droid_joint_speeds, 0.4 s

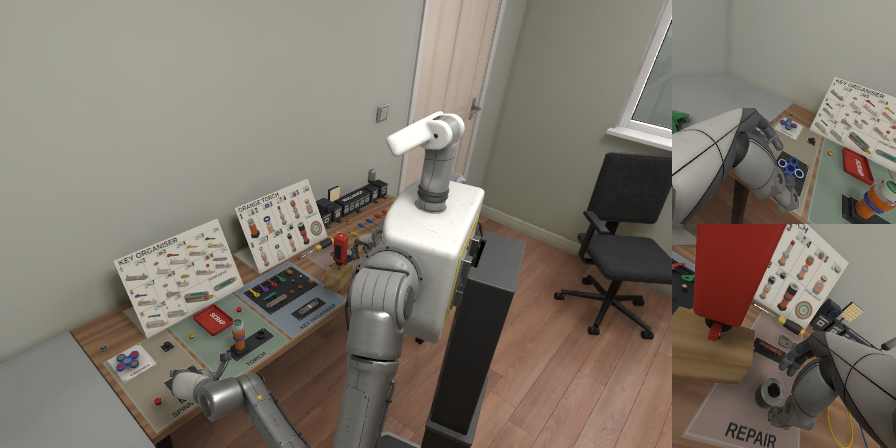R joints -24 28 3 117 8 -61 36, 375 -505 60, 0 1 -100, 89 -46 0, 57, tips 13 15 134, 25 87 135, 7 87 135, -11 44 71. L joints -11 38 -18 119 22 -35 75, 527 283 151, 32 -69 -65, -91 -42 0, 24, tips 15 -23 122, 17 -79 124, 7 -47 80, -11 -43 71. Torso joints 887. Base. Camera -114 878 1152, 34 -77 -53, -90 -43 5

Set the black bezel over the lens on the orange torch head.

[0.00, -0.01, -0.01, 0.00, -0.01, 0.00, 0.00, 0.45, 0.000, 0.000, 0.000, 0.000, 0.000, 0.000, 0.000, 0.000, 0.000, 0.000, 0.000, 0.000, 0.00, 0.00, 0.00, 0.00, 0.00, 0.00, 0.00, 0.77, 0.000, 0.000, 0.000, 0.000, 0.000, 0.000, 0.000, 0.000, 0.000, 0.000, 0.000, 0.000, 0.000, 0.000, 0.000, 0.000]
